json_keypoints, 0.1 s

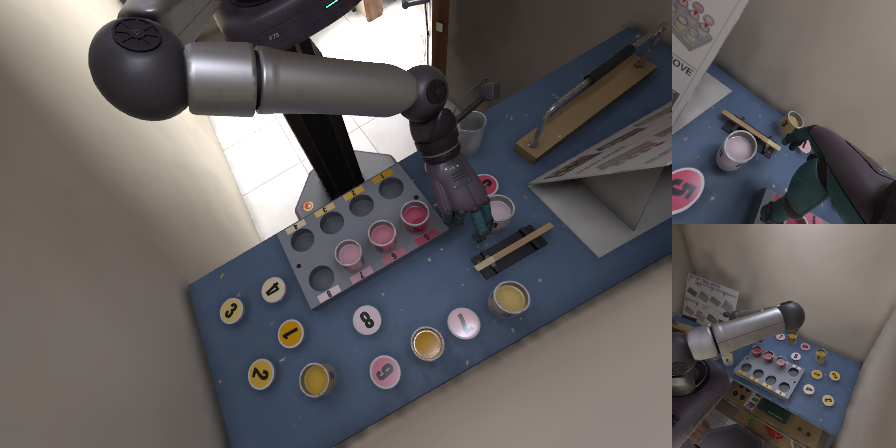R 527 114 111, 0 0 -100, 100 -2 0, 88, tips 15 -4 124, 24 99 125, 6 99 125, -10 40 66, -22 39 60. Base. Camera 733 -88 697, -47 -2 -88, 43 87 -25
{"arm": {"points": [527.2, 114.6, 231.4, 473.2, 115.3, 111.4, 581.2, 113.2, 111.3], "thumb": [15.2, -4.3, 124.0], "index": [24.0, 98.8, 125.5], "middle": [6.1, 98.6, 125.1], "ring": [-9.8, 39.9, 65.6], "little": [-21.7, 39.1, 59.6]}, "base": [0.0, 0.0, 0.000]}

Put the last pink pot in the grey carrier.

{"arm": {"points": [539.3, 171.7, 229.4, 485.7, 172.4, 109.2, 593.8, 170.1, 109.6], "index": [24.0, 98.1, 124.7], "middle": [6.1, 98.8, 125.1], "ring": [-9.9, 39.8, 65.7], "little": [-21.5, 39.1, 59.6]}, "base": [-0.2, 0.0, 0.000]}
